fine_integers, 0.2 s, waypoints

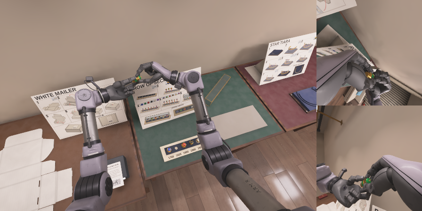R 655 -68 382, 10 91 -40, 77 18 61, 12, tips 15 33 124, 22 60 125, 5 59 124, -12 43 55, -28 40 51. L 660 -45 374, -1 -92 39, -48 34 81, 15, tips 15 -32 124, 22 -61 125, 5 -63 125, -12 -43 56, -28 -40 51. Base. Head -17 60. Camera 223 -20 877, 47 -15 -87, -30 -96 0
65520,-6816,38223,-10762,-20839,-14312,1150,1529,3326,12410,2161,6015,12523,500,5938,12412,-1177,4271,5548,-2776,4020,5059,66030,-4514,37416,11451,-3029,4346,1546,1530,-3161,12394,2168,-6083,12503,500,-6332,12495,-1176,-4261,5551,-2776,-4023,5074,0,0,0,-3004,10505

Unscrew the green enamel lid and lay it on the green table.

65485,-6908,38329,-9988,-21452,-14698,0,1729,5326,11710,2061,4915,12123,500,5238,12112,-1160,4222,5590,-2741,3968,5110,65959,-4468,37471,11488,-2746,3852,82,1591,-3853,12217,2186,-5785,12436,500,-6016,12352,-1161,-4233,5598,-2757,-4037,5055,-8,8,0,-3000,10505
